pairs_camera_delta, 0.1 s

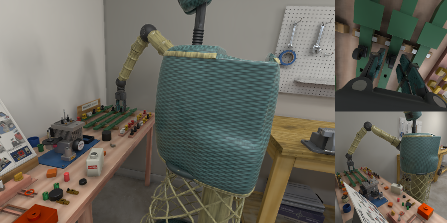R -406 -23 1548, -7 95 30, 98 13 -17, 40. Base. Camera 529, 7 -95 -29

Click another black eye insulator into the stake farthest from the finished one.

position x=+1 y=-6 z=-3 | base forward=+0 left=+0 turn_left=+0.0
